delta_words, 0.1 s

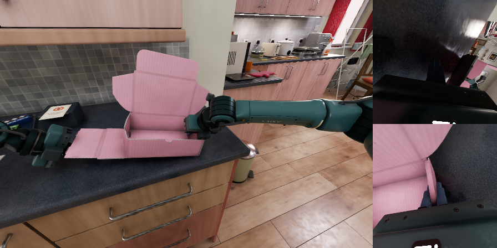R 19 326 437, -34 75 56, 94 23 26, 9. L -307 333 338, 64 65 41, 54 -76 37, 0. Base. Camera 356, 0 55 84, 100 0 0

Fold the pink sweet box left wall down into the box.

R down 3 away 1 tipaway 1 close 3 L right 3 up 9 away 1 tipright 1 B500500500
